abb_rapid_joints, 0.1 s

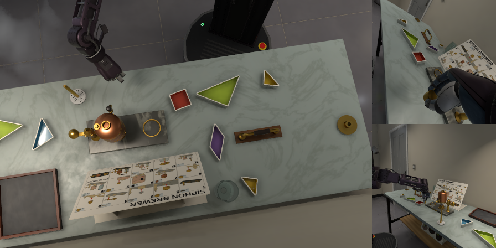R joints 102 56 -118 65 -40 62 106, 547 -311 137, 0 0 -100, 39 92 0, 16, tips 13 24 104, 20 52 105, 5 53 105, -8 35 48, -18 34 43. Torso joints 631. Base. Camera 815 53 1266, -16 -6 -98, -36 93 0
MoveAbsJ [102.1,55.9,-117.9,65.5,-40.1,62.0,106.4], vmax, fine, tool0;
g_MoveTo 15.5;
Set_thumb [12.7,24.2,104.1];
Set_index [20.1,51.9,105.4];
Set_middle [4.7,52.8,105.1];
Set_ring [-8.1,34.7,47.6];
Set_little [-18.0,34.1,43.4];
Set_torso [630.9];
Set_base [0.0,0.0,0.0];

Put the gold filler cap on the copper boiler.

MoveAbsJ [102.2,53.8,-116.7,60.2,-38.9,66.6,104.0], vmax, fine, tool0;
g_MoveTo 0.8;
Set_thumb [13.8,37.2,100.4];
Set_index [18.7,44.7,103.3];
Set_middle [5.2,46.7,102.4];
Set_ring [-8.2,34.8,47.3];
Set_little [-17.7,34.2,43.4];
